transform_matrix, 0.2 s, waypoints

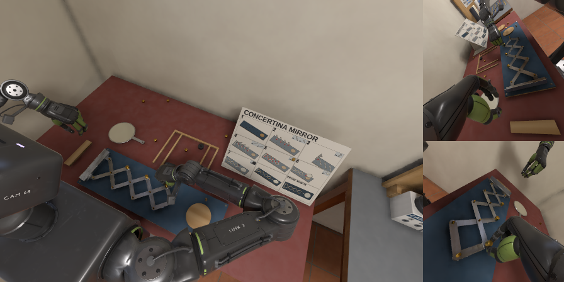R 290 -49 44, 0 4 -100, -1 100 4, 1, tips 15 34 125, 16 56 126, 7 44 68, -10 42 60, -21 40 54. L 294 360 159, 1 0 -100, -35 94 -1, 22, tips 15 -29 124, 24 -65 125, 6 -66 125, -10 -40 66, -22 -39 60. Base. Camera 77 -300 838, 52 18 -84, 41 -91 6
right matrix: -1.000 -0.005 -0.003 0.290 -0.005 0.999 0.037 -0.049 0.002 0.037 -0.999 0.044; gripper: 0.001; thumb: 0.015 0.034 0.125; index: 0.016 0.056 0.126; middle: 0.007 0.044 0.068; ring: -0.010 0.042 0.060; little: -0.021 0.040 0.054
left matrix: -0.938 -0.346 0.006 0.294 -0.346 0.938 -0.004 0.360 -0.004 -0.006 -1.000 0.159; gripper: 0.022; thumb: 0.015 -0.029 0.124; index: 0.024 -0.065 0.125; middle: 0.006 -0.066 0.125; ring: -0.010 -0.040 0.066; little: -0.022 -0.039 0.060
base: 0.000 0.000 0.000

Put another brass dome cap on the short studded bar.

right matrix: -1.000 -0.005 -0.003 0.290 -0.005 0.999 0.037 -0.049 0.003 0.037 -0.999 0.042; gripper: 0.000; thumb: 0.017 0.039 0.123; index: 0.017 0.051 0.124; ring: -0.010 0.042 0.059
left matrix: -0.938 -0.346 0.006 0.294 -0.346 0.938 -0.004 0.359 -0.004 -0.006 -1.000 0.159; thumb: 0.015 -0.028 0.124; little: -0.021 -0.039 0.060
